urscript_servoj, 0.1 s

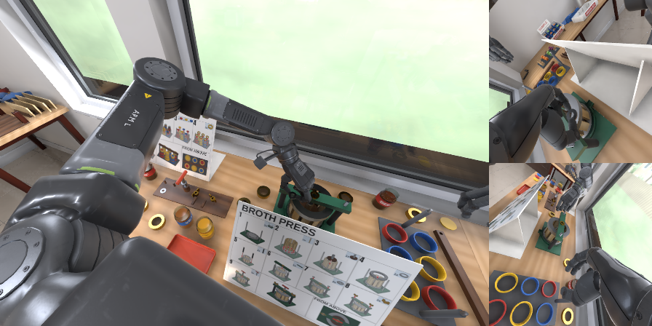R joints 103 65 -106 76 132 -74 -74, 473 -376 291, 0 0 -100, 21 98 0, 31, tips 15 23 124, 23 69 125, 7 70 125, -10 40 66, -21 39 59. L joints 99 29 -119 96 132 -41 -64, 405 32 183, 0 1 -100, 25 97 1, 10, tips 18 -29 107, 18 -64 108, 6 -44 64, -10 -42 57, -22 -41 52. Torso joints 373. Base. Head 27 48. Camera 64 34 683, 59 31 -75, 46 -89 0
servoj([1.7927, 1.1403, -1.8512, 1.3294, 2.2982, -1.2934, -1.2892]) # right
rq_move(172) # right
set_thumb([0.015, 0.023, 0.124]) # right
set_index([0.023, 0.069, 0.125]) # right
set_middle([0.007, 0.070, 0.125]) # right
set_ring([-0.010, 0.040, 0.066]) # right
set_little([-0.021, 0.039, 0.059]) # right
servoj([1.7225, 0.5021, -2.0811, 1.6681, 2.3064, -0.7208, -1.1169]) # left
rq_move(227) # left
set_thumb([0.018, -0.029, 0.107]) # left
set_index([0.018, -0.064, 0.108]) # left
set_middle([0.006, -0.044, 0.064]) # left
set_ring([-0.010, -0.042, 0.057]) # left
set_little([-0.022, -0.041, 0.052]) # left
set_torso([0.373])
set_base([0.000, 0.000, 0.0000])
set_head([0.4742, 0.8392])

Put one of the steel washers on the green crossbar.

servoj([1.7940, 1.1396, -1.8604, 1.3299, 2.3023, -1.2873, -1.2934]) # right
rq_move(173) # right
servoj([1.7355, 0.3314, -2.0851, 1.5654, 2.2943, -0.6152, -0.9077]) # left
rq_move(255) # left
set_thumb([0.017, -0.031, 0.105]) # left
set_index([0.019, -0.059, 0.107]) # left
set_middle([0.006, -0.045, 0.064]) # left
set_ring([-0.011, -0.043, 0.057]) # left
set_little([-0.021, -0.041, 0.052]) # left
set_torso([0.376])
set_base([0.000, 0.000, 0.0003])
